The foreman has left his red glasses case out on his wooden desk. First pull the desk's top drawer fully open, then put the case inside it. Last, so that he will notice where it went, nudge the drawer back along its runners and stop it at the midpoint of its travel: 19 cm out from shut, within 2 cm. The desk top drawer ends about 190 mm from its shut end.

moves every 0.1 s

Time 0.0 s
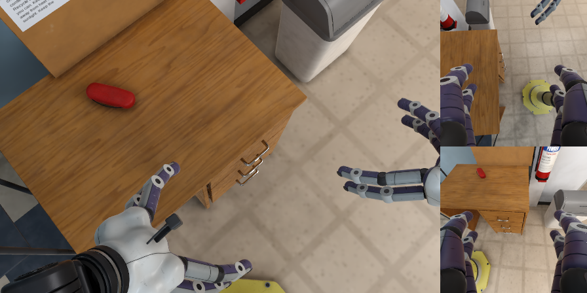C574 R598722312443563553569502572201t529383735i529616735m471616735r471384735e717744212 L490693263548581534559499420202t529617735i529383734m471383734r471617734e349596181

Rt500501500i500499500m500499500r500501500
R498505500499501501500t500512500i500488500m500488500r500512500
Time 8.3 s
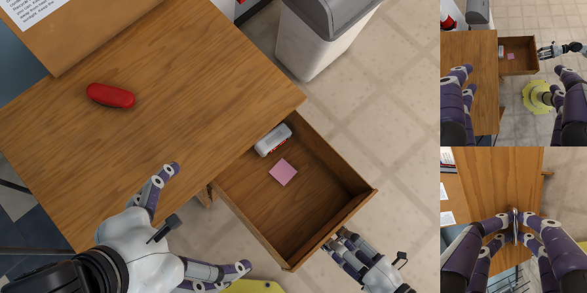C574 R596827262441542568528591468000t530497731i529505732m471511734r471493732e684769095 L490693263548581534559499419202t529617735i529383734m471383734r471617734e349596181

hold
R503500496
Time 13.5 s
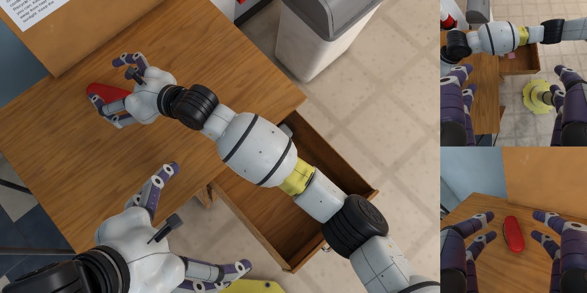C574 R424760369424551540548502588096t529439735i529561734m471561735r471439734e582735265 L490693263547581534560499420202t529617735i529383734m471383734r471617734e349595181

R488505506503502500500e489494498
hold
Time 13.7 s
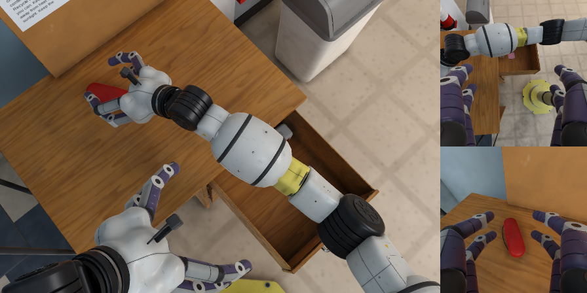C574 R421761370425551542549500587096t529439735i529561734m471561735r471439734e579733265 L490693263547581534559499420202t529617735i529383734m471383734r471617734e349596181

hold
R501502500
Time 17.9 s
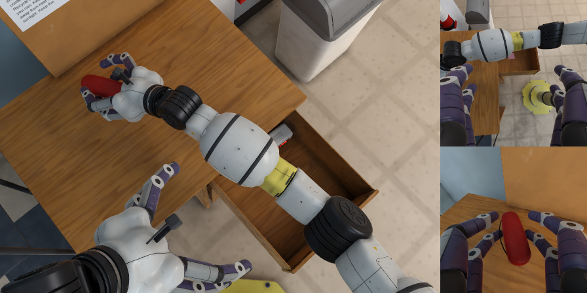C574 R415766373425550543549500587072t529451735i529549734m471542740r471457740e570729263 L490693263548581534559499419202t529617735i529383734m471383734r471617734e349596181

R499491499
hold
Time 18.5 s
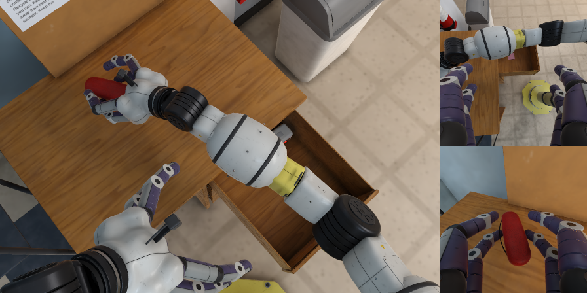C574 R420764369425551542548499588072t529451735i529549734m471542740r471457740e576732265 L490693263548581534559499419202t529617735i529383734m471383734r471617734e348597181

R537502477499494497500
R542502473498493497500e549521505
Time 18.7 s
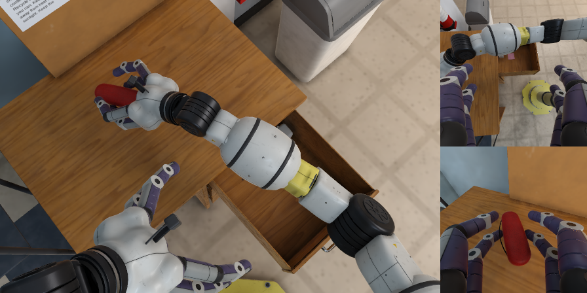C574 R429764364425553539545498589072t529451735i529549734m471542740r471457740e586737266 L490693263548581534559499419202t529617735i529383734m471383734r471617734e348597181

R545502472497492496500e549518503
R545501472497491496500
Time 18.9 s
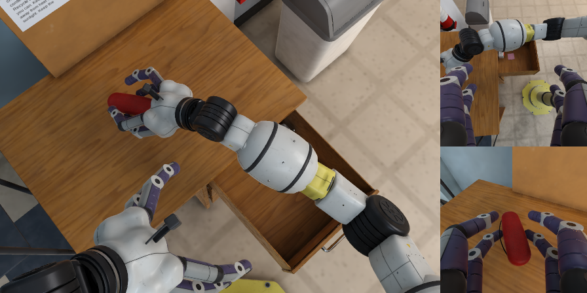C574 R438764357425555536541497591072t529451735i529549734m471542740r471457740e597742266 L490693263548581534559499419202t529617735i529383734m471383734r471617734e348597181

R545502473497491496500
R545502473497492496500
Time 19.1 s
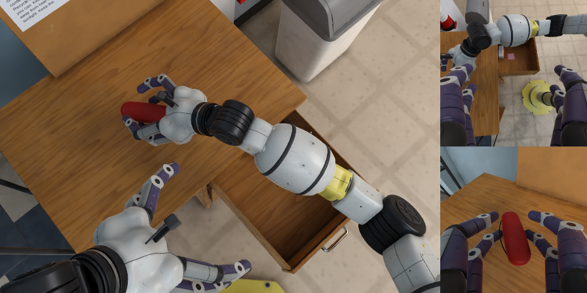C574 R449765351425558532537497593072t529451735i529549734m471542740r471457740e608744267 L490693263548580534559499419202t529617735i529383734m471383734r471617734e348597181

R545502473497492496500
R545501473497492496500e542504499
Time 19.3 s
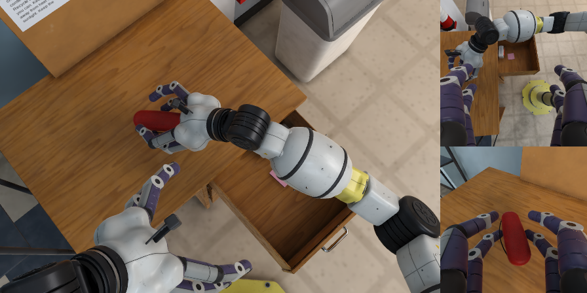C574 R456765346425559529534496594072t529451735i529549734m471542740r471457740e619746266 L490693263548581534559499419202t529617735i529383734m471383734r471617734e348597181

R547501473497492496500e542503497
R547501473497492496500e542501497
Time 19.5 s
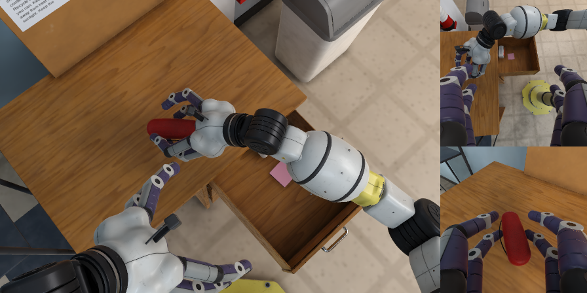C574 R468765338425562525529496596072t529451735i529549734m471542740r471457740e628748265 L490693263548581534559499419202t529617735i529383734m471383734r471617734e348597181

R547501474497492496500
R546501474497493496500
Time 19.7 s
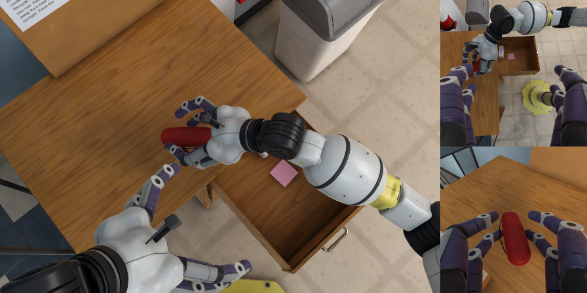C574 R479765332426563521524496597072t529451735i529549734m471542740r471457740e638748263 L490693263548581534559499419202t529617735i529383734m471383734r471617734e348597181

R546499474497493495500
R547499474497493495500
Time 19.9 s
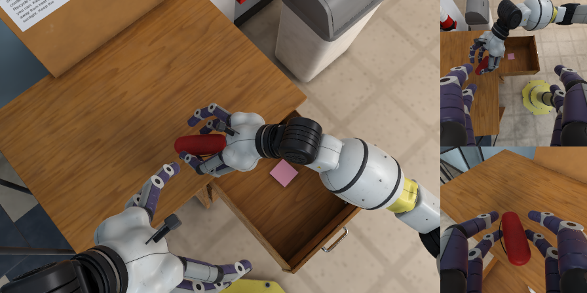C574 R486765327427565519522496598072t529451735i529549734m471542740r471457740e648748262 L490693263548581534559499419202t529617735i529383734m471383734r471617734e348597181

R547499476497493496500e539495492
R547500476497493496500e537496490
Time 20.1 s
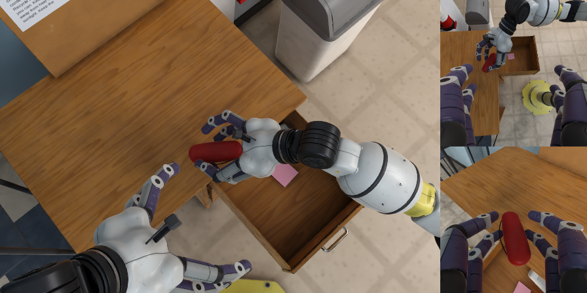C574 R499765320428567515517496599072t529451735i529549734m471542740r471457740e657747259 L490693263548581534559499419202t529617735i529383734m471383734r471617734e348597181

R546500475497493496500
R547500475497493496500
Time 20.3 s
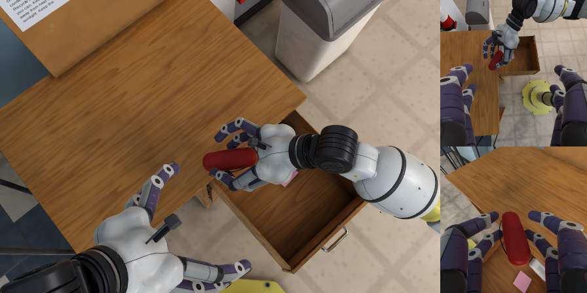C574 R509765314429569511513497599072t529451735i529549734m471542740r471457740e666747256 L490693263548581534559499419202t529617735i529383734m471383734r471617734e348597181

R548499476497493496500
R549498477498494496500
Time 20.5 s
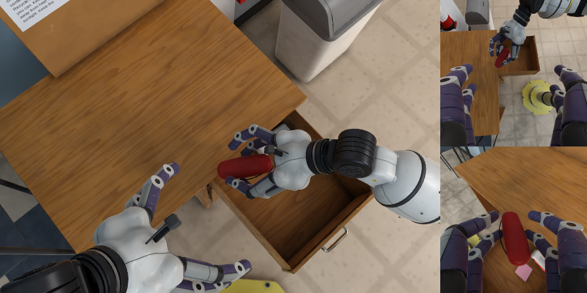C574 R520765309430571508509497600072t529451735i529549734m471542740r471457740e675745253 L490693263548581534559499419202t529617735i529383734m471383734r471617734e348597181

R548500476498494496500
R547503476497494496500
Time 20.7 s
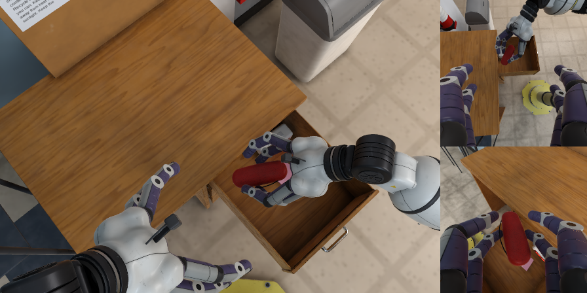C574 R530765303431573506505497600072t529451735i529549734m471542740r471457740e685743248 L490693263548581534559499419202t529617735i529383734m471383734r471617734e348597181

R546509477497494496500
R542520479497494496500
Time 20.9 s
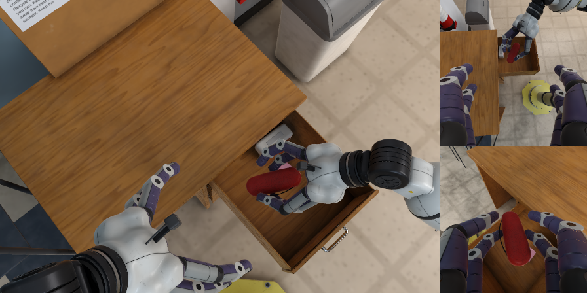C574 R540768298433574503502498600072t529451735i529549734m471542740r471457740e693741243 L490693263548581534559499419202t529617735i529383734m471383734r471617734e348597181

R537531481497495496500
R526541487498496497500
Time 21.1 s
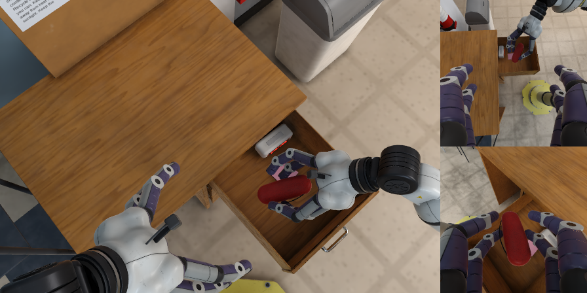C574 R547775294435576500499499600072t529451735i529549734m471542740r471457740e699741237 L490693263548581534559499419202t529617735i529383734m471383734r471617734e348596181

R516549491
R506552495
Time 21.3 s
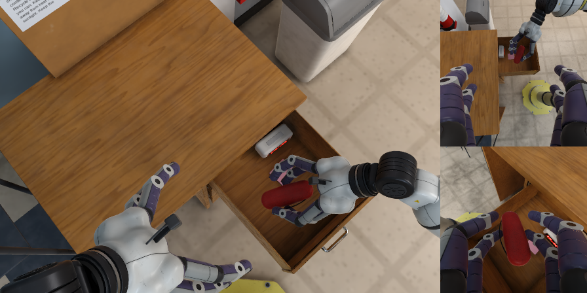C574 R550787292435576498497500600072t529451735i529549734m471542740r471457740e702744232 L490693263548581534559499419202t529617735i529383734m471383734r471617734e348596181

R500552498499499499500
R498554499
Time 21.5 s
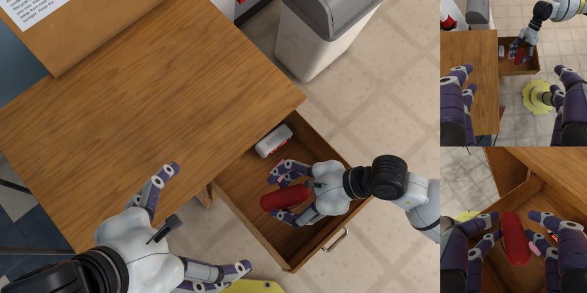C574 R549795292435576497496500600072t529451735i529549734m471542740r471457740e701748230 L490693263548581534559499420202t529617735i529383734m471383734r471617734e349596181

R497553499
R497553499e492521487
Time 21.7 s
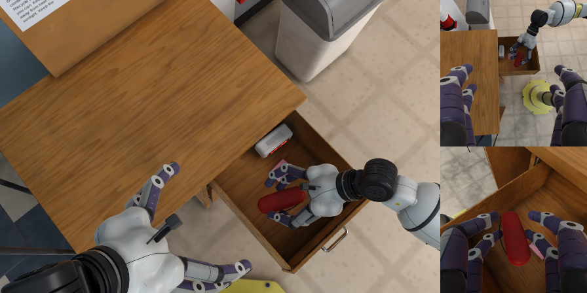C574 R549810292435576496495501600072t529451735i529549734m471542740r471457740e700752227 L490693263548581534559499420202t529617735i529383734m471383734r471617734e349596181

R497551499e491520487
R498545500
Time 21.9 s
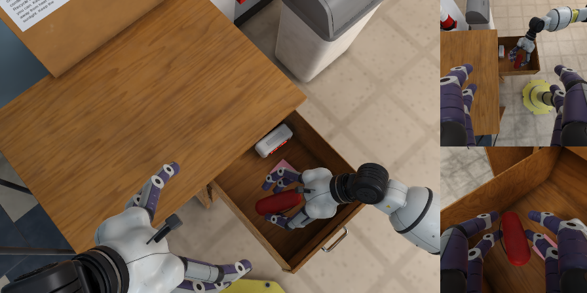C574 R548821292435576496495501600072t529451735i529549734m471542740r471457740e697757225 L490693263548581534559499420202t529617735i529383734m471383734r471617734e349596181

R498537501
R499528500
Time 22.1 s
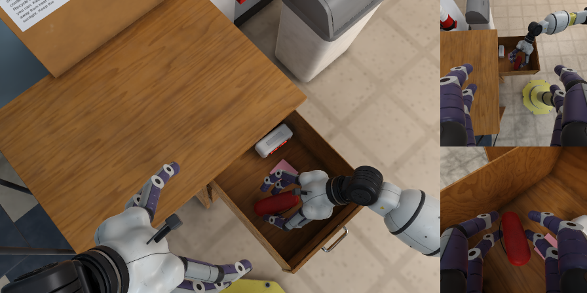C574 R547829292435576496495501600072t529451735i529549734m471542740r471457740e695759223 L490693263548581534559499420202t529617735i529383734m471383734r471617734e349596181

R499517500
R500509500
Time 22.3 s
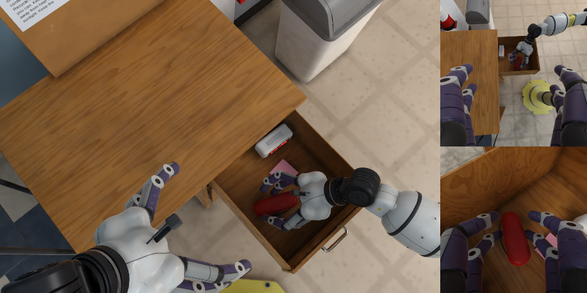C574 R547832292435576497496501600072t529451735i529549734m471542740r471457740e695761222 L490693263548581534559499420202t529617735i529383734m471383734r471617734e349596181

hold
hold
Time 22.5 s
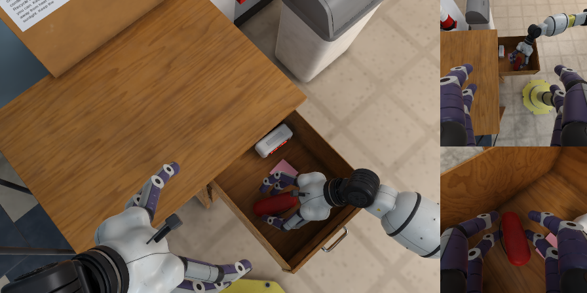C574 R547833292435576497496501600072t529451735i529549734m471542740r471457740e694761222 L490693263548581534559499420202t529617735i529383734m471383734r471617734e349596181

hold
hold
hold
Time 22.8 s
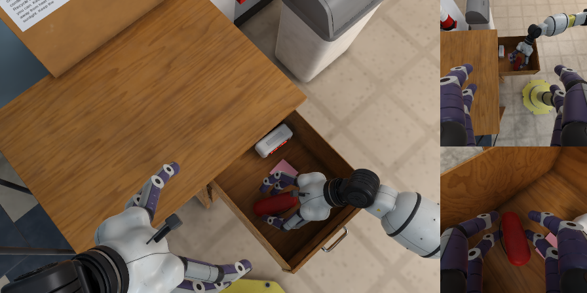C574 R547833292436576497496500600072t529451735i529549734m471542740r471457740e694761222 L490693263548581534559499420202t529617735i529383734m471383734r471617734e349596181

hold
R501499500
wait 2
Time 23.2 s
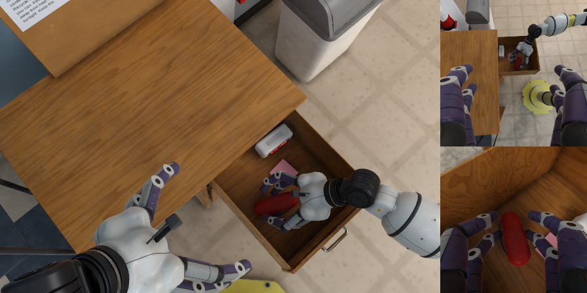C574 R547832292436576497496500600072t529451735i529549734m471542740r471457740e695761222 L490693263548581534559499420202t529617735i529383734m471383734r471617734e349596181

hold
R500506500
R500512500
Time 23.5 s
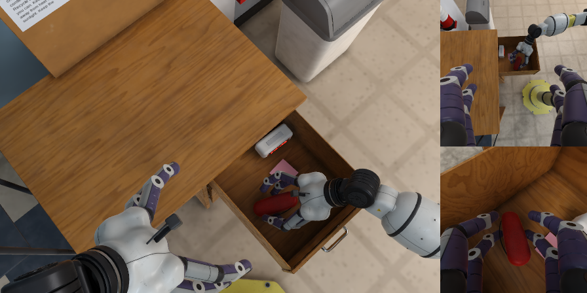C574 R547833292436577497496500600072t529451735i529549734m471542740r471457740e694761222 L490693263548581534559499420202t529617735i529383734m471383734r471617734e349596181

R500515500
R500513500
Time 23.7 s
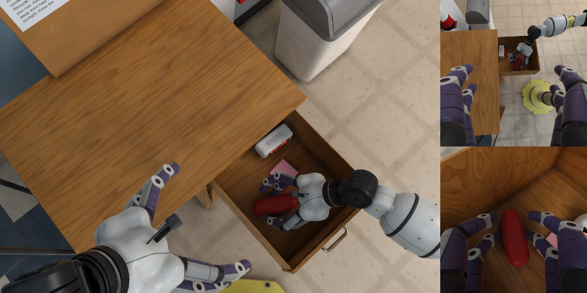C574 R547837292435576497496500600072t529451735i529549734m471541740r471458740e694762222 L490693263548581534559499420202t529617735i529383734m471383734r471617734e349596181

R500508500
hold
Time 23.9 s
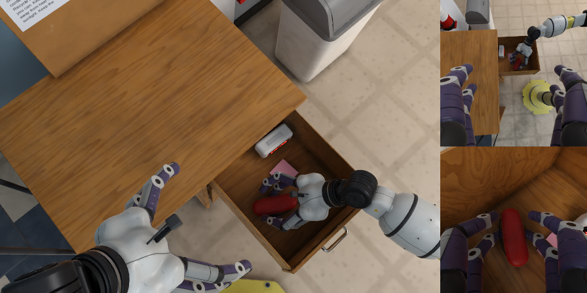C574 R547837292435576497496500600072t529451735i529549734m471541739r471458740e693762221 L490693263548581534559499420202t529617735i529383734m471383734r471617734e349596181

hold
Rm500493499r500507499
